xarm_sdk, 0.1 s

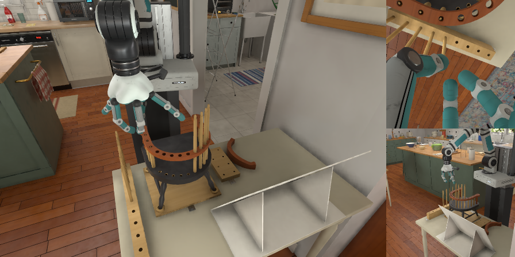R 513 -11 344, -1 0 -100, 95 -32 -1, 19, tips 0 -17 146, 113 -36 129, 10 14 146, -11 14 146, -111 -36 131. Base. Camera 996 66 662, -81 12 -58, 15 99 0
arm.set_servo_cartesian([513.2, -10.6, 344.2, -179.6, -0.1, 71.6])
arm.set_gripper_position(102)
arm.move_thumb(0.0, -17.4, 146.3)
arm.move_index(112.7, -36.3, 129.2)
arm.move_middle(10.0, 14.0, 146.2)
arm.move_ring(-10.6, 14.3, 146.4)
arm.move_little(-111.0, -36.0, 130.9)
base.move(0.0, 0.0, 0.0)

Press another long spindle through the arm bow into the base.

arm.set_servo_cartesian([524.6, -44.9, 312.3, -180.0, -0.2, 66.1])
arm.move_index(113.1, -36.2, 128.7)
arm.move_middle(10.0, 14.2, 146.2)
arm.move_ring(-10.4, 14.2, 145.8)
arm.move_little(-113.0, -36.8, 128.8)
